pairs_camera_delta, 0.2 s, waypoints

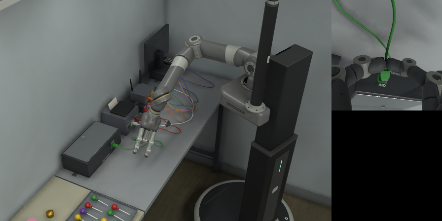R -123 149 2215, -37 78 51, 2 55 -83, 0, tips 0 -13 158, 30 104 172, 0 8 160, -30 104 172. Base. Camera 1523, 1 -80 -60

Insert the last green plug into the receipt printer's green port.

position x=+1 y=-26 z=+49 rotation rx=+0.8 ry=+13.1 rz=+8.4 thumb thumb_x=+0 thumb_y=+3 thumb_z=-2 index index_x=+0 index_y=+2 index_z=-2 middle middle_x=+0 middle_y=-5 middle_z=-3 ring ring_x=+0 ring_y=+2 ring_z=-1
